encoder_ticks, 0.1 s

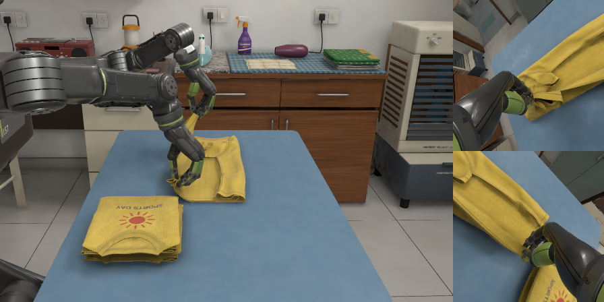R joints 115 31 -117 94 -85 66 -119, 517 -130 49, -32 1 -95, 95 -1 -32, 0, tips 17 41 123, 22 56 125, 3 56 125, -12 51 121, -28 53 109. L joints 86 31 -62 82 68 -101 43, 557 168 115, -29 1 -96, -96 1 29, 0, tips 16 -46 122, 18 -59 126, 4 -53 124, -12 -50 122, -28 -51 109. Torso joints 243. Base. Camera 565 -1121 517, 6 93 -37, 100 -6 2
3359,2402,713,3114,1078,2798,689,0,17,41,123,22,56,125,3,56,125,-12,51,121,-28,53,109,3031,2405,1337,2982,2819,900,2538,0,16,-46,122,18,-59,126,4,-53,124,-12,-50,122,-28,-51,109,243,0,0,2048

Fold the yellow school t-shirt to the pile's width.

3341,2385,723,3058,1118,2820,640,0,19,68,109,20,41,119,4,48,121,-12,52,121,-27,53,109,3027,2370,1326,2896,2810,920,2494,0,19,-69,109,20,-38,118,4,-47,122,-12,-50,122,-28,-51,109,243,0,0,2048
